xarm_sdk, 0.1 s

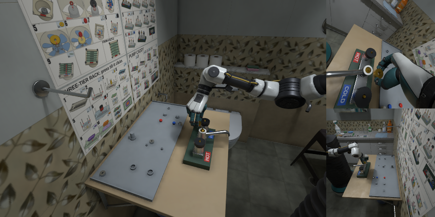R 513 -391 147, 0 -1 -100, 54 84 0, 25, tips 15 26 124, 24 66 125, 7 66 125, -10 43 56, -22 42 51. Base. Camera 603 241 638, 10 -83 -55, -100 -9 -3
arm.set_servo_cartesian([513.3, -391.4, 146.9, -179.7, 0.4, 147.3])
arm.set_gripper_position(225)
arm.move_thumb(14.8, 25.7, 124.1)
arm.move_index(24.1, 65.9, 125.4)
arm.move_middle(6.7, 66.3, 124.9)
arm.move_ring(-9.8, 42.8, 55.6)
arm.move_little(-21.7, 41.6, 51.2)
base.move(0.0, 0.0, 0.0)

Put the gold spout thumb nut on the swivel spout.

arm.set_servo_cartesian([497.0, -378.4, 158.9, -180.0, -0.1, 169.3])
arm.set_gripper_position(92)
arm.move_thumb(15.9, 36.9, 121.2)
arm.move_index(22.9, 59.2, 123.6)
arm.move_middle(6.6, 61.3, 123.0)
arm.move_ring(-9.9, 43.0, 55.1)
arm.move_little(-21.1, 40.8, 52.1)
